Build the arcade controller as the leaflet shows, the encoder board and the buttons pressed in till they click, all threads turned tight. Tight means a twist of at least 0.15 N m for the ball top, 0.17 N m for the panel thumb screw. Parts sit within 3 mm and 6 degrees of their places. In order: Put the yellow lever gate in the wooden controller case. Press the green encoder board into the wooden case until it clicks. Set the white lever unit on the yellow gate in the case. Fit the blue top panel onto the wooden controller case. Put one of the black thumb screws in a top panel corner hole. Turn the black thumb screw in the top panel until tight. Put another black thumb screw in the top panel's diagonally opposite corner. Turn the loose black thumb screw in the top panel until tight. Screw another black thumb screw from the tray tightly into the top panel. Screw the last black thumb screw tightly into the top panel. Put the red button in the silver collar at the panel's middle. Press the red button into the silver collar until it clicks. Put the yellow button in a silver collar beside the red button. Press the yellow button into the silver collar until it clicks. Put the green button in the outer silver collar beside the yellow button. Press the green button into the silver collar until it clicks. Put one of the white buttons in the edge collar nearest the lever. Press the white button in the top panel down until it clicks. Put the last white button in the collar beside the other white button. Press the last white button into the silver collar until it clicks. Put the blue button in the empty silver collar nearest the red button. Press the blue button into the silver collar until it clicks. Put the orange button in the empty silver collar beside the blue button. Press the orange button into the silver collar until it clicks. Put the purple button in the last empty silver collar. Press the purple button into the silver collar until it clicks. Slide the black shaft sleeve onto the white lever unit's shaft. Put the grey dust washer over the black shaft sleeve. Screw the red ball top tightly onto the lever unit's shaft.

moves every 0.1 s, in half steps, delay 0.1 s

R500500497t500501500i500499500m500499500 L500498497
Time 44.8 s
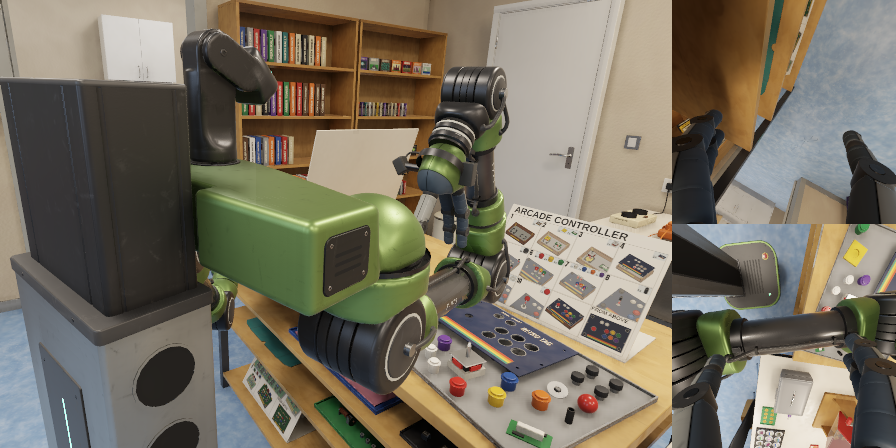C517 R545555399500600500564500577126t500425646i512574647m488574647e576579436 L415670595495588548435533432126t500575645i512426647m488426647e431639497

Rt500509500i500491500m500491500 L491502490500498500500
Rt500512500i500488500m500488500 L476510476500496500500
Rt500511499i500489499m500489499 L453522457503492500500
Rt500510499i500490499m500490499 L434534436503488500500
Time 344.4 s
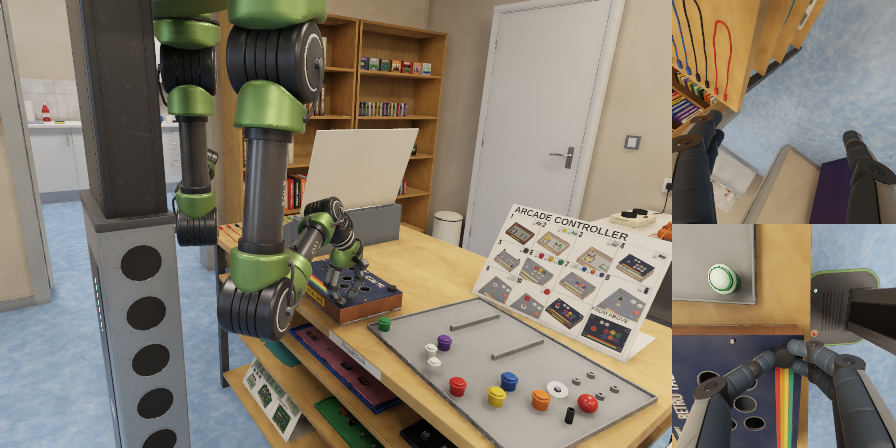C517 R515624494499600499415499448013t500483643i512512645m488514645e478583402 L384608600483583552451539422126t500575645i512426647m488426647e421585506

R499498497499660497500t500519492i500486494m500485494
R499498497499638497500t500511496i500492497m500492497
R499498497499590497500t500501500i500499500m500499500
R501498498499520497500t500499500i500501500m500501500
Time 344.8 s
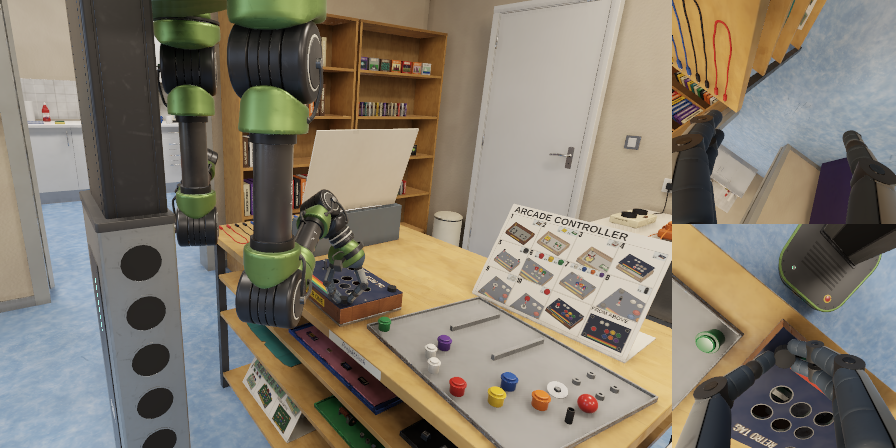C517 R515624494499600501404499527013t500483643i512513645m488514646e482585414 L384608600483583552451539422126t500575645i512426647m488426647e421585506

R501498498498444499500t500498500i500502500m500502500
R501500498498388499500
R500500500500356500500
R500500500500346500500
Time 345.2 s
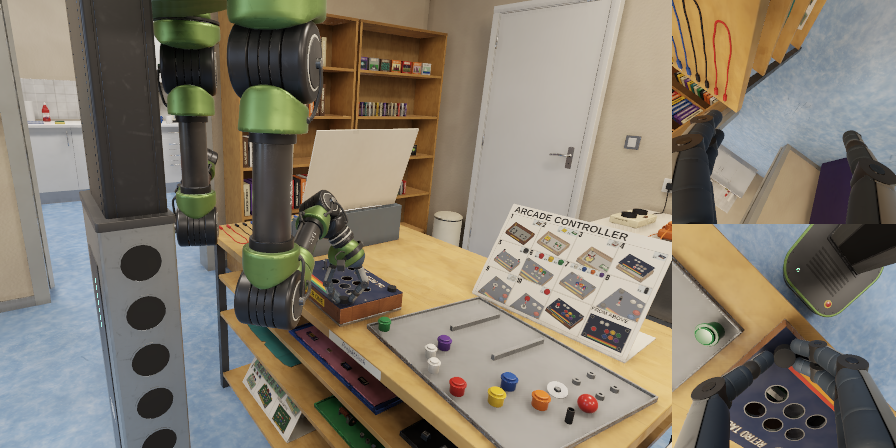C517 R515624494499600499400499499018t500480644i512516646m488516646e482585413 L384608600483583552451539422126t500575645i512426647m488426647e421585506

R498498499503346499500
R500496500504366498500t500498501i500501500
R500496500506412499500t500508498i500494498m500493498
R502496501504474498500t500518493i500487495m500486495
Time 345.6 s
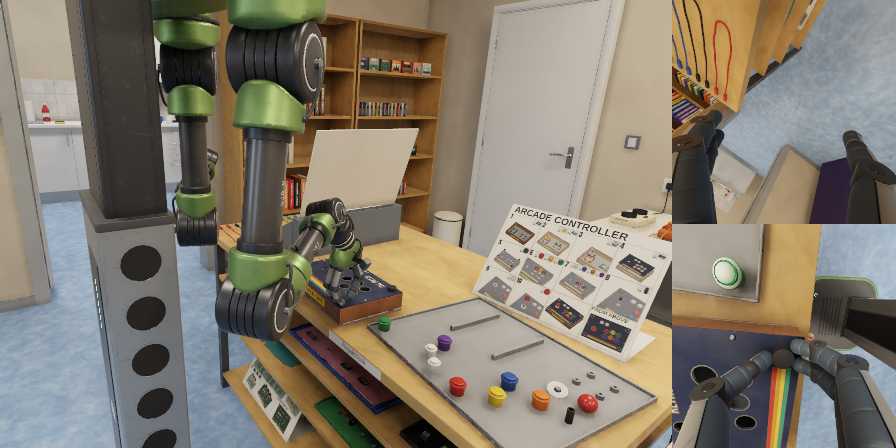C517 R515624494500600498432498427019t500479644i512516645m488516646e478583402 L384608600483583552451539422126t500575645i512426647m488426647e421585506

R500500500503548499500t500522490i500483493m500483493
R499500497500602500500i500485494
R499498497500638500500i500485494m500483493
R499498497501654498500
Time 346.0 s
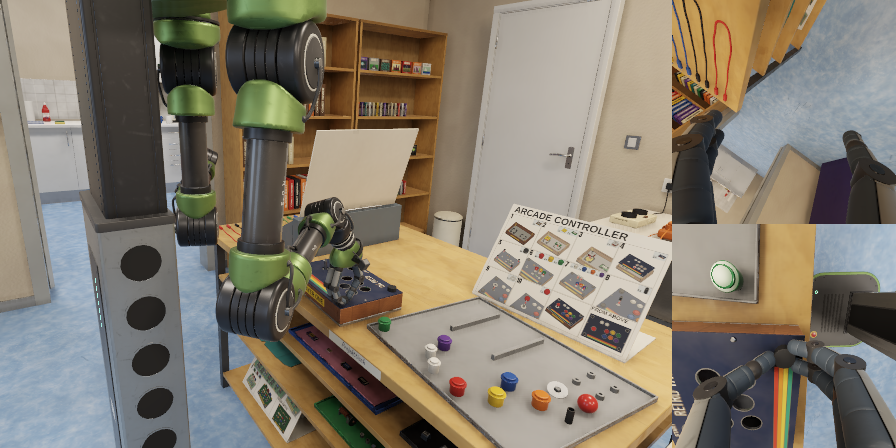C517 R515624494499600499417499444013t500483643i512512645m488513645e478583402 L384608600483583552451539422126t500575645i512426647m488426647e421585506

R499498497501660498500
R499498497499646497500t500513495i500490496m500489496
R499498497499600497500t500503499i500498499m500497499
R501498498499536497500t500499500i500501500m500501500
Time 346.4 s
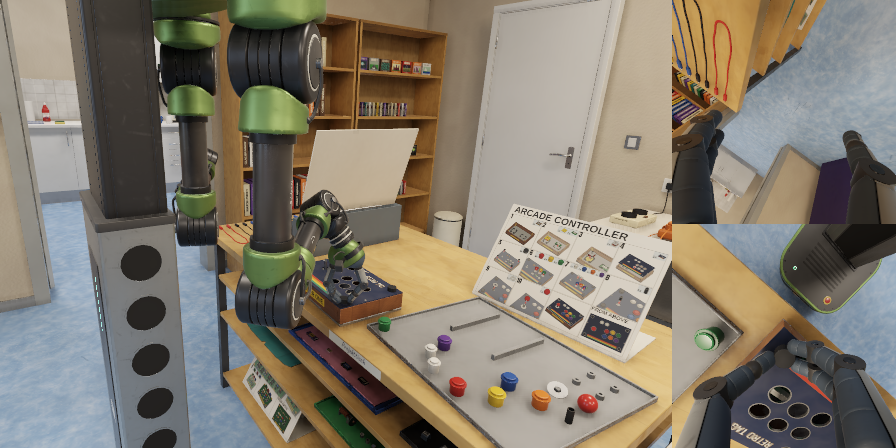C517 R515624494499600501403499525013t500483643i512512645m488514645e482585413 L384608600483583552451539422126t500575645i512426647m488426647e421585506

R501498498498458499500t500498500i500502500m500502500
R501498498500398500500i500501500
R501500498500360500500
R498500499500346500500
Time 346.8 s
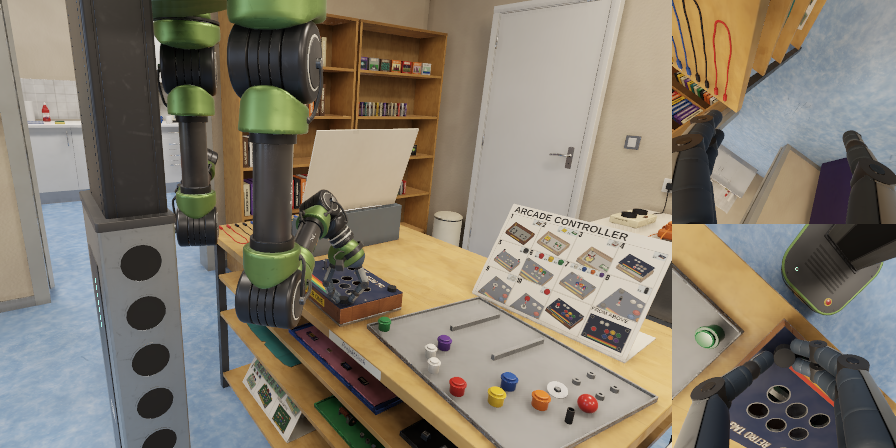C517 R515624494499600500400499504018t500480644i512515645m488516645e482585413 L384608600483583552451539422126t500575645i512426647m488426647e421585506

R498498499501344498500
R499496502504358498500t500496502i500503501m500502501
R501496503506402499500t500506499i500496499m500495499
R502496501506460499500t500516494i500489496m500488496
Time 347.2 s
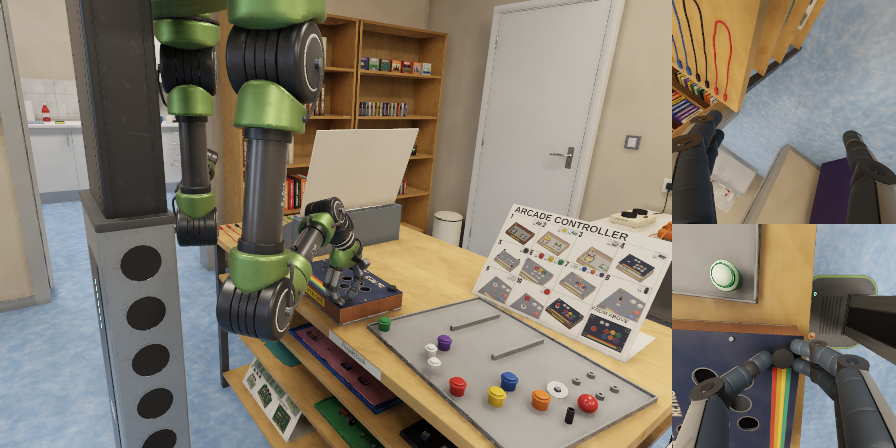C517 R515624494499600498430498429021t500478645i512516645m488517646e478583402 L384608600483583552451539422126t500575645i512426647m488426647e421585506

R501498498503534499500t500523490i500482493m500482493
R499500497500592500500
R499498497500632500500t500520491i500484494m500484493
R500498496501652498500
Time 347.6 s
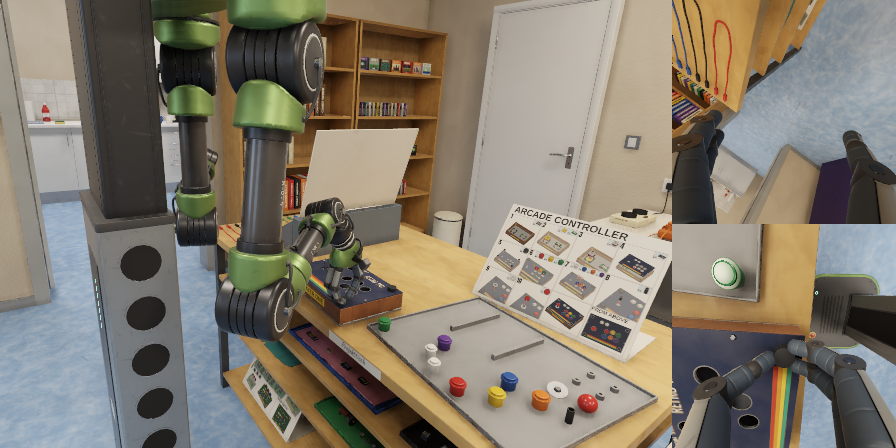C517 R515624494499600499419499441013t500483643i512512645m488513645e478583402 L384608600483583552451539422126t500575645i512426647m488426647e421585506

R500498496501658498500i500485494m500485494
R500498496499652497500t500515494i500489496m500489496
R500498496499608497500t500505499i500496499m500496499
R500498496499550497500t500499500i500501500m500501500
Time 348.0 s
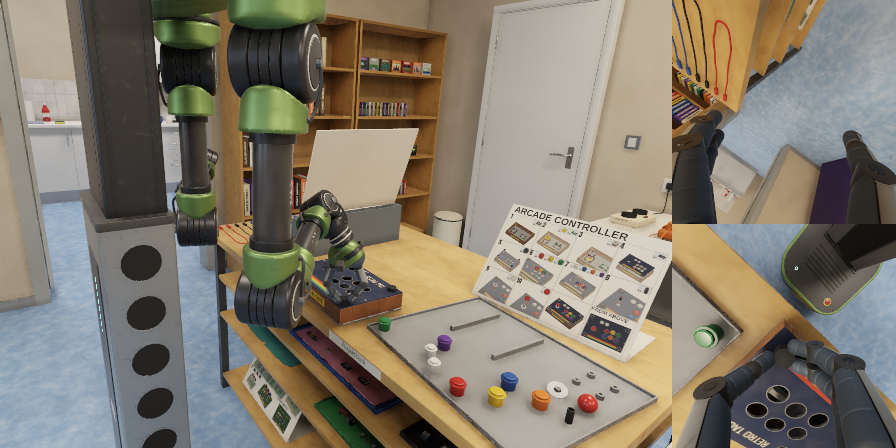C517 R515624494499600501402499522013t500483643i512513645m488513645e482585413 L384608600483583552451539422126t500575645i512426647m488426647e421585506

R499498497498470499500t500498500i500502500m500502500
R501500498498408499500
R501500498500366500500
R498498499500348500500
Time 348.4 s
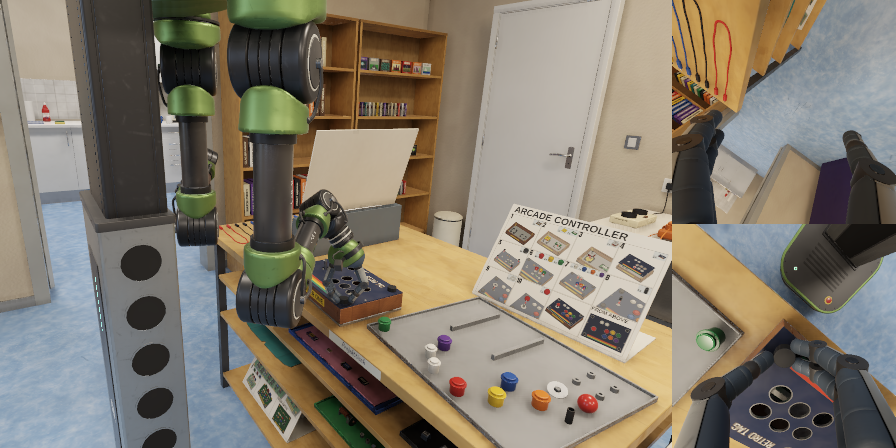C517 R515624494499600499400500508018t500480644i512516646m488516646e482585414 L384608600483583552451539422126t500575645i512426647m488426647e421585506

R498498499503342499500
R499496502503348499500t500496502i500500501m500502501
R501496503506390499500t500505499i500496499m500496499
R501496503506444499500t500515495i500489496m500488496
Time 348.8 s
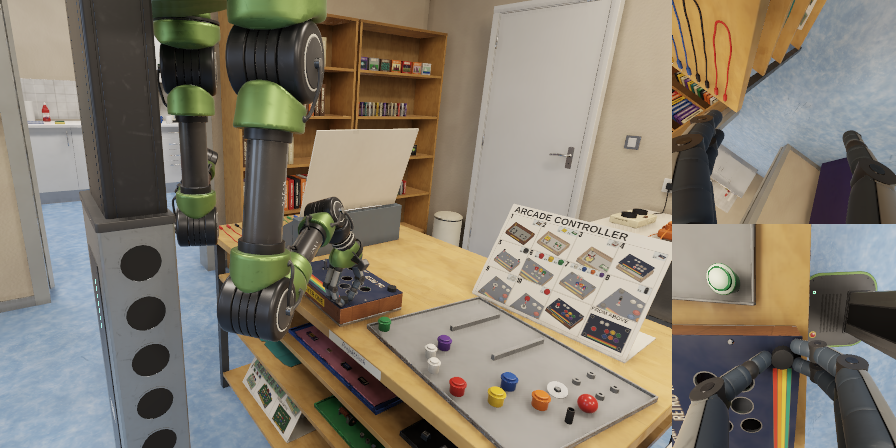C517 R515624494499600498428498431021t500478645i512515646m488516646e478583403 L384608600483583552451539422126t500575645i512426647m488426647e421585506

R500498500504520498500t500524489i500483492m500481492
R500498500503582499500t500521490i500484493m500484493
R499498497501628498500t500520491i500485494m500484493
R499498497501650498500
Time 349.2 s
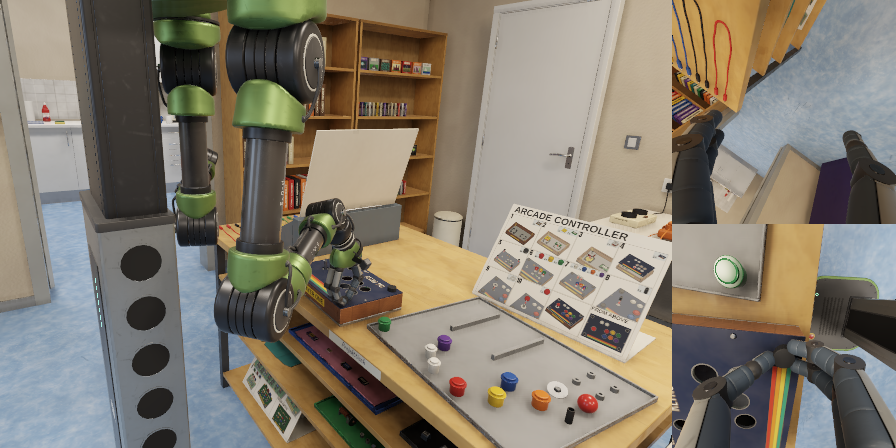C517 R515625494499600499421499438013t500482643i512512645m488513645e477583401 L384608600483583552451539422126t500575645i512426647m488426647e421585506

R499496497501658498500
R499496497499656497500t500517493i500488495m500487495
R499496497499618497500t500507498i500495498m500494498
R501496498499564497500t500499500i500501500m500501500
